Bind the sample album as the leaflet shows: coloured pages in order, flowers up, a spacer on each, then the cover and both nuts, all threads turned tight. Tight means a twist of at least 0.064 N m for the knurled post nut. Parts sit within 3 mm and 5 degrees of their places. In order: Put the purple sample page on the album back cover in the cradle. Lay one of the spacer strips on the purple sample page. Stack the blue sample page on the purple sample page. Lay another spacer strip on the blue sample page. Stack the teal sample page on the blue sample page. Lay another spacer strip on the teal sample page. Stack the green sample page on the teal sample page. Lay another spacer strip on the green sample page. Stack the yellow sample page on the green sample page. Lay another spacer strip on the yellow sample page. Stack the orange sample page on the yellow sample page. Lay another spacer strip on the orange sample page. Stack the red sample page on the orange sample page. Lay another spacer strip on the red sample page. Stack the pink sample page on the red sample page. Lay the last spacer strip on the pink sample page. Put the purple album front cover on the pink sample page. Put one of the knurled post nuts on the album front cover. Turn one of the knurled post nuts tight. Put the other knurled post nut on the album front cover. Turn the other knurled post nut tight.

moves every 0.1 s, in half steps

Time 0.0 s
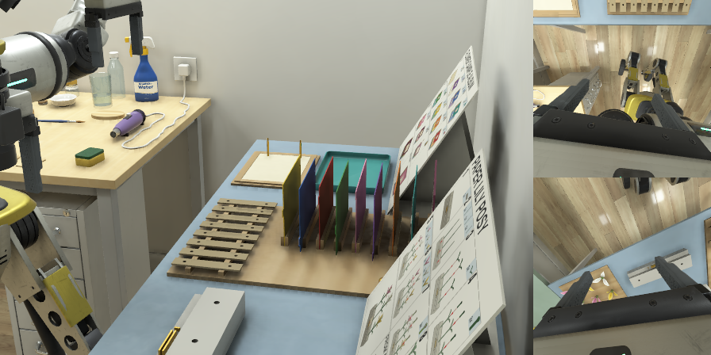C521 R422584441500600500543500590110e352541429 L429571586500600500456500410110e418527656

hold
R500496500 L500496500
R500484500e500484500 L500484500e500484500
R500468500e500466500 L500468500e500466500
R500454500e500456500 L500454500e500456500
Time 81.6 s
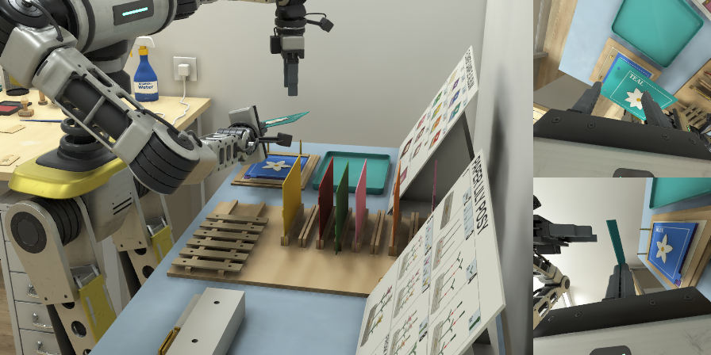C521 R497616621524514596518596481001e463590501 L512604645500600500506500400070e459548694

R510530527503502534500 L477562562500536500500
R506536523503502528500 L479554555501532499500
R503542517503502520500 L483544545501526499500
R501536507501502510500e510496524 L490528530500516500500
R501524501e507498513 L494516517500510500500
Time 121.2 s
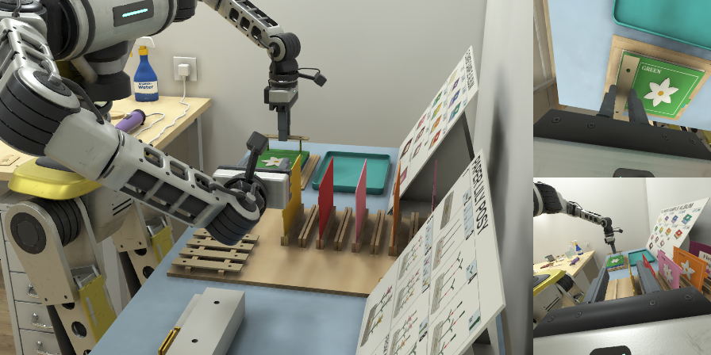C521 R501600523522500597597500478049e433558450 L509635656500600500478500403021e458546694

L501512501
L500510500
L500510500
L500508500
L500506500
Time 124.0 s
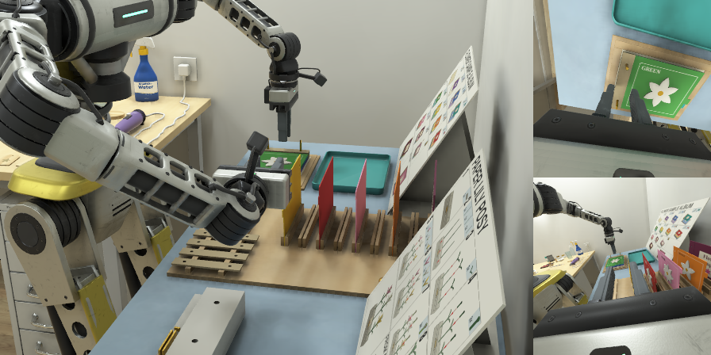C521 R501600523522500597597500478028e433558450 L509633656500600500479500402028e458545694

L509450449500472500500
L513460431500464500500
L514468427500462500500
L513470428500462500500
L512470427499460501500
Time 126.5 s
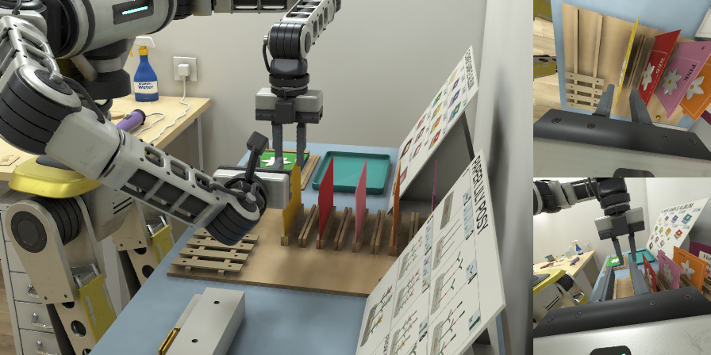C521 R501600523522500598598500478028e434557451 L510611550500600501597500477028e527545619

hold
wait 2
L501508501
L501520501
L500536500
L500544500
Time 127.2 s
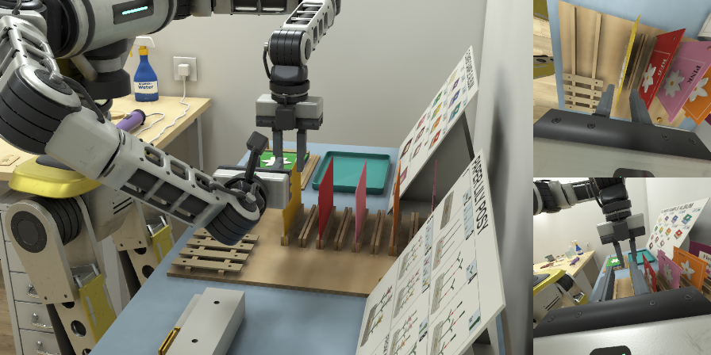C521 R501600523522500597597500478028e434557451 L510615550500600500597500477028e527547619

L499540501
L500526500
L500514500
hold
L500500500
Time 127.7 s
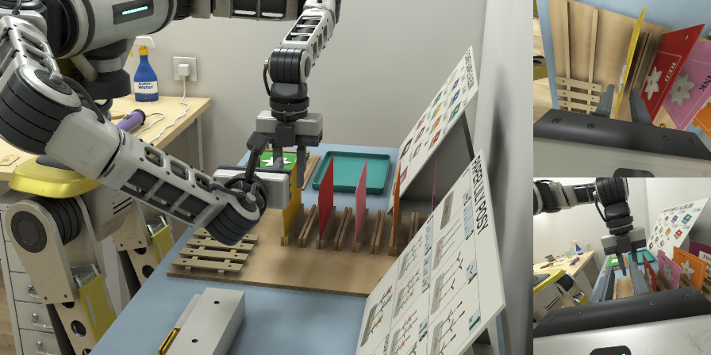C521 R501600523522500597597500478028e434557451 L510622550500600500597500477028e527550618

hold
L500498500500498500472
L500500500
hold
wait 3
L500498500
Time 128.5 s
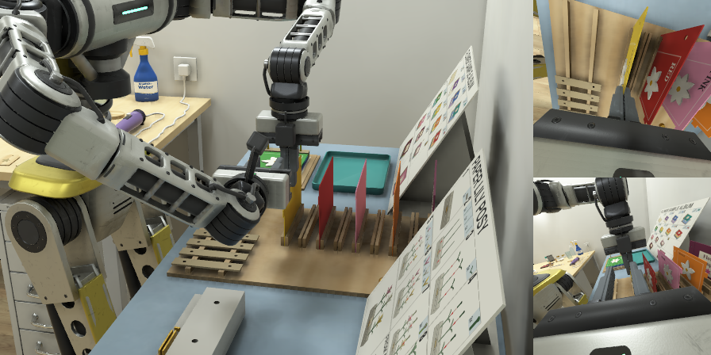C521 R501600523522500597597500478028e434557451 L510622550500600500598500478000e527550618

L500490500
L500476500
L500454500
L499434499
L500412500e500448508
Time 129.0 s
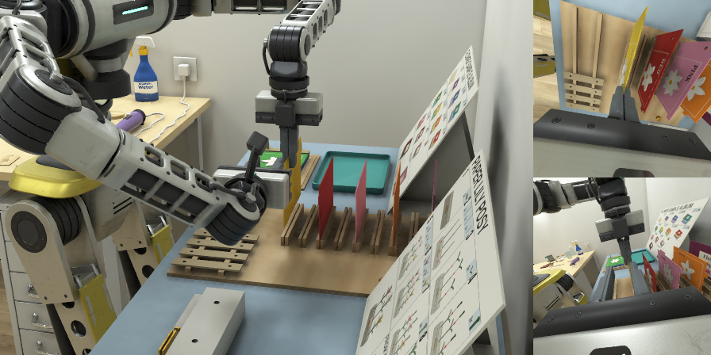C521 R501600523522500598598500478028e434557451 L510610550500600500598500478000e527546619

R500500503 L501396501500500500500
R503500511 L500390506
R506498523 L500398517
R511500545e521502510 L505436554
R515500567e532506516 L511472588
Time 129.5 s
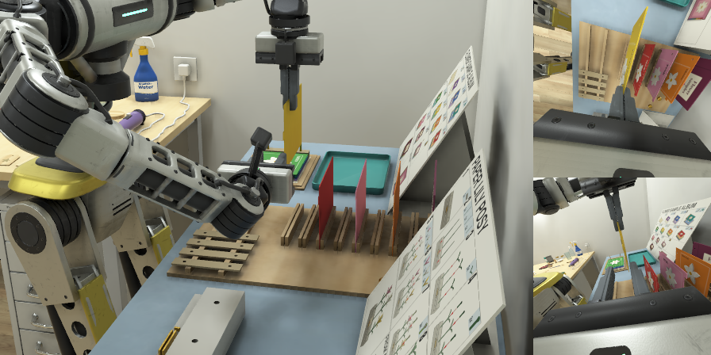C521 R503600530522500598598500478028e436558451 L510587558500600500598500478000e526533626

R519502591e544514524 L512494595
R522500602e548522531 L511498579
R524500606e551526537 L507498552
R524500603e548528540 L504500533
R521500592e545524540 L501502516
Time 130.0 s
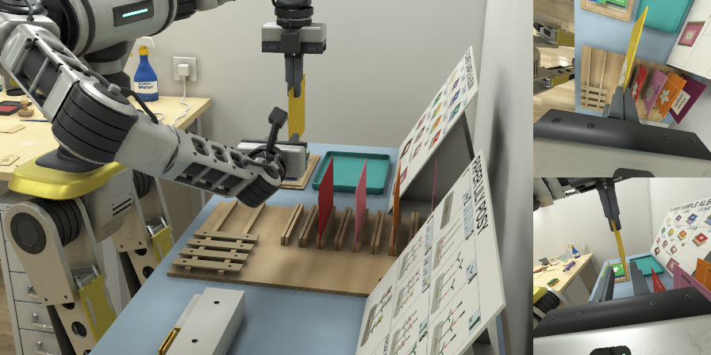C521 R509600557522500598598500478028e448564460 L513586574500600500598500478000e522534645

R518500575e535520536 L501500504
R512500552e523516526
R507500530e513510516
R504500513e507502507
hold
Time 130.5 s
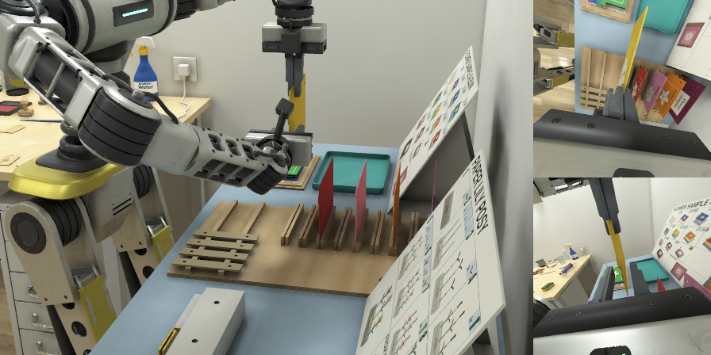C521 R511600567522500598598500478028e455567466 L513586574500600500598500478000e521534645

hold
R500500500
R500500500500500500472
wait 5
L500500500500500500540
L500500500500500500540
L500500500500500500540
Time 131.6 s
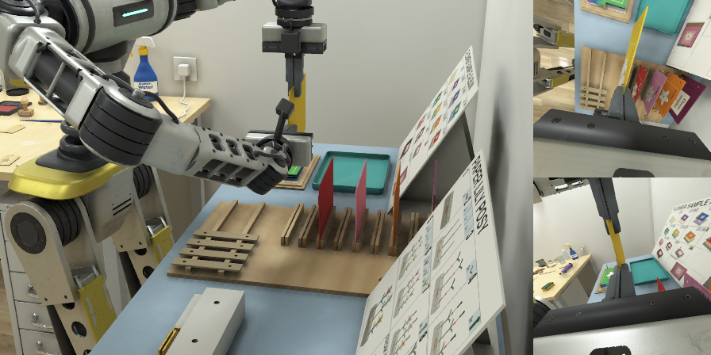C521 R511600567522500598598500478000e455567466 L513586574500600500597500478000e522534645

L500500500500500500540
L500500500500500500540
L500500500500500500540
L500500500500500500530
hold
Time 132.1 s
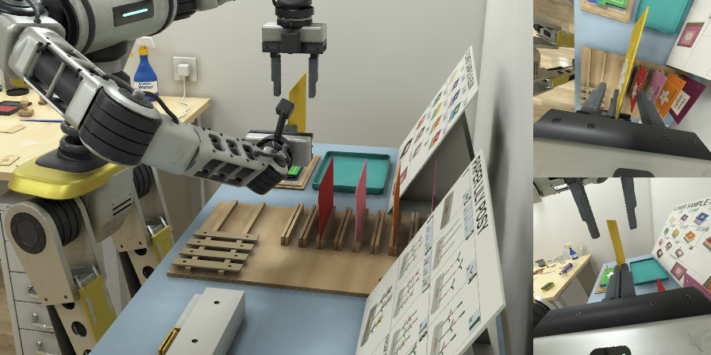C521 R511600567522500597597500478000e455567466 L513586574500600500597500478069e522534645

hold
hold
R499500504 L500496503
R496500510501500504500 L500486506
R489500523503500511500 L503474514500502500500
R480500537501502518500 L504464527500508500500
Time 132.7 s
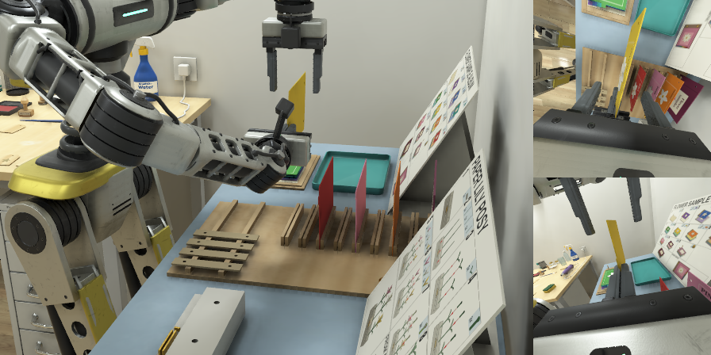C521 R510600569522500597597504478000e455568467 L513583575500600500597500477070e521533647

R474500551503502525500 L503472545500518500500
R467500563506502531500 L503494559500528500500
R464502572505504534500 L503512568500536500500
R464502575504504535500 L502518571500538500500
R463502573505504537500 L502518571500538500500
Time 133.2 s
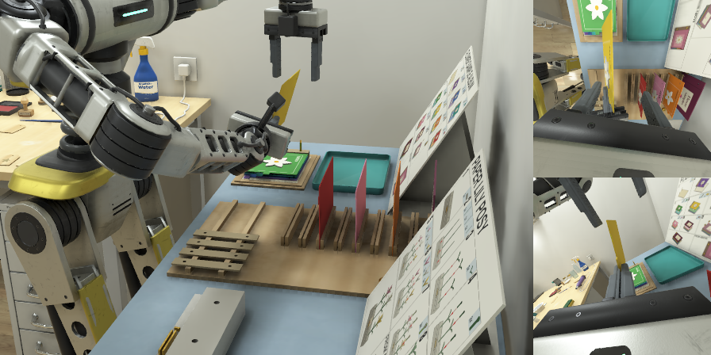C521 R502601586524503597592532476000e457575472 L514582591500600500588499453070e513537663

R466502571505504537500 L502518571501538501500
R471506565505502537500 L502518571501538501500
R479510561505502537500 L502518571500538500500
R486516554505504537500 L502518571500538500500
R488520548505504537500 L502518571500538500500
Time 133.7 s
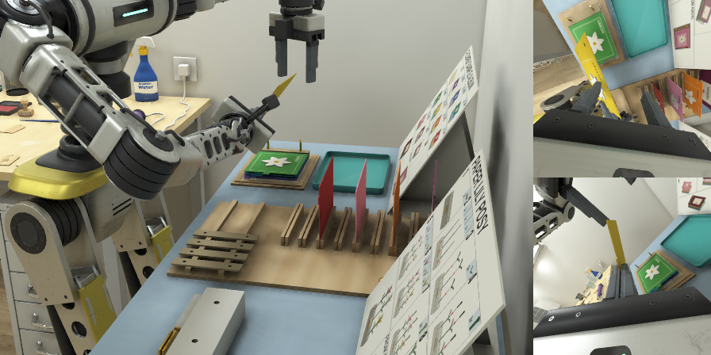C521 R495603603526507596574562476000e457586483 L515587610500600499566499425070e497542679

R494520542505502537500 L502518571503538500500
R498522538505502537500 L501518572503538500500
R503526534503504537500 L501522572500538500500
R504528533503504537500 L498526569500538500500
R507528533505504537500e507504518 L495530569500538500500e426518525
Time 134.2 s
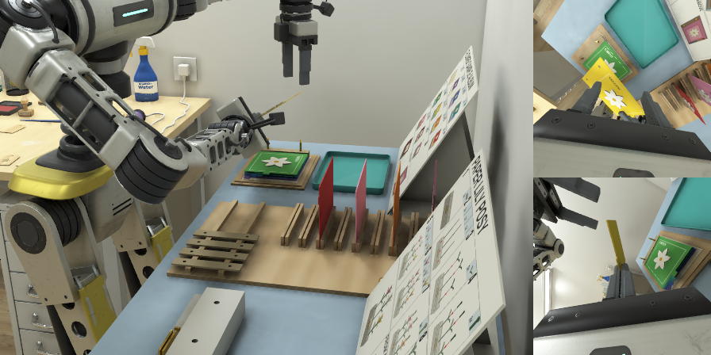C521 R495609613525512596548585477000e459591493 L515593629500600499537500407070e477546690

R508530531505504537500 L493536569500538500500
R510530530505504537500 L488544568500538500500
R508528528505502537500 L483552568503538500500
R508528528504502535500 L480558565501538499500
R508528528504504535500 L477562565500538500500e429502502
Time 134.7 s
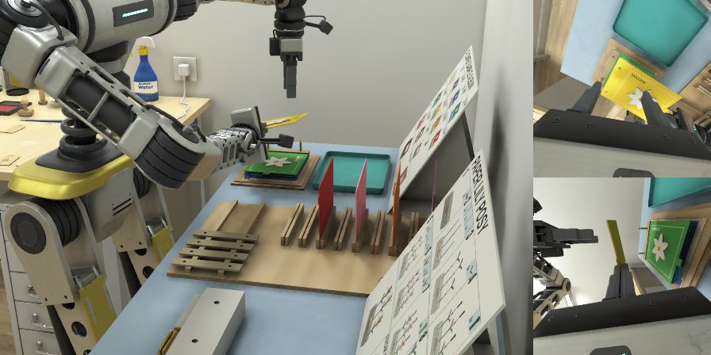C521 R497617622523515596516597481000e465588502 L512605647500600500503500400070e457548694

R506532525504504533500 L479560561500534500500e441500500
R506540520503502525500e520482537 L480550551500528500500e453498498
R504540513501502516500e515482533 L486536537501522499500e469498497
R501532504e507492521 L493524524501514499500
R500520500e500502508 L496514513500508500500
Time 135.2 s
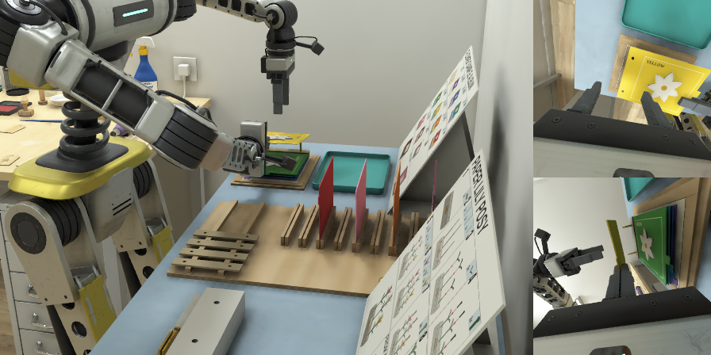C521 R498626626522517596496599484000e469585511 L507617659500600500479500402070e446548694

Re499502504
R500502500 L499500501
hold
hold
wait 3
R497504503
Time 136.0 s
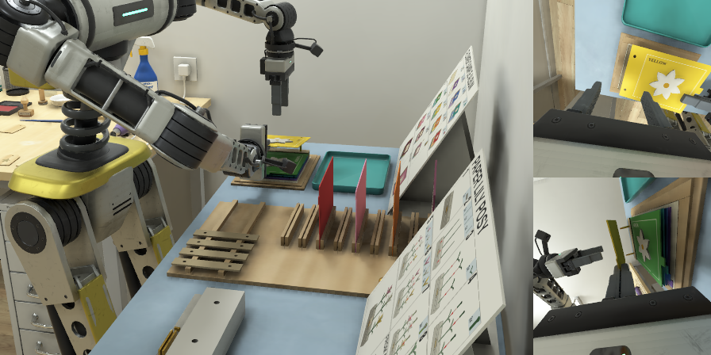C521 R498627626522517596496599483000e469585511 L507618659500600500478500402070e445548694

R497508506500498500500
R499510504
R500510500
R499512499
R500514500
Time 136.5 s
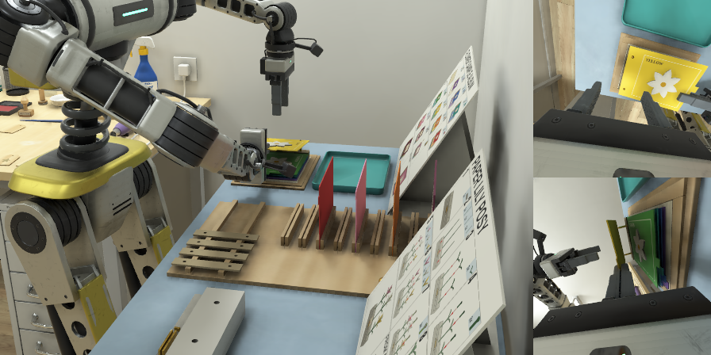C521 R498630627521517596497599483000e469585513 L507618659500600500478500402070e445548694

R501512499
R504506499
R500502500
R494500503
R497500503499500501500
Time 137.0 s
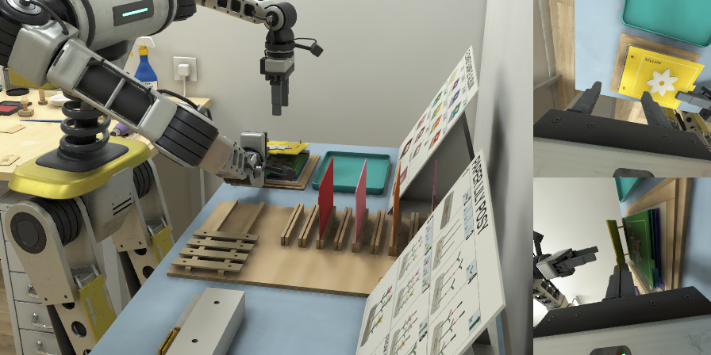C521 R498631627521517596497599483000e468586514 L507618659500600500478500402070e445548694

R504500501
R503502500497500500500
R500504500496500501500
hold
hold
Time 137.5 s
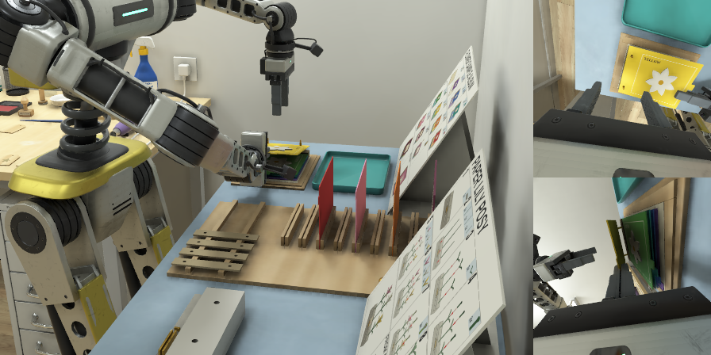C521 R498632627521520596495598481000e469585514 L507618659500600500478500402070e445548694

hold
R500502500497500500500
R499504501
R500506500496500501500
R500506500494500500500
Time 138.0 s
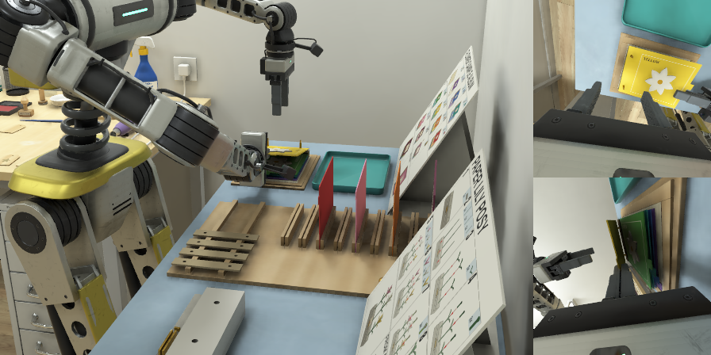C521 R498633627521522595495597478000e469585514 L507618659500600500478500402070e445548694

hold
hold
R500500500
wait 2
R500500500499500501540 L500500500500500500460
R500500500499500501540 L500500500500500500460
R500500500500500500540 L500500500500500500462
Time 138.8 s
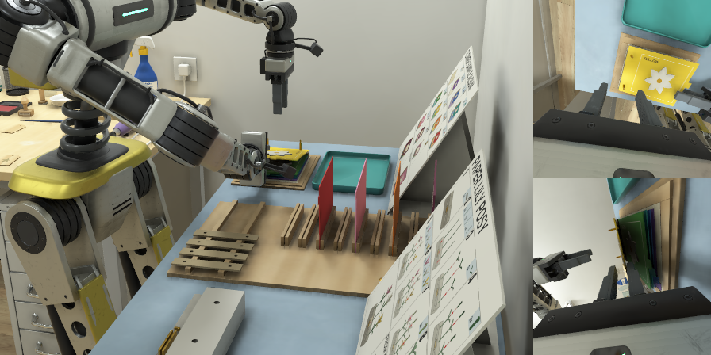C521 R498633627521524595495597477033e469585514 L507618659500600500478500402035e445548694

R500500500500500500511
R500500500500500500500
hold
R499500496
R494498489
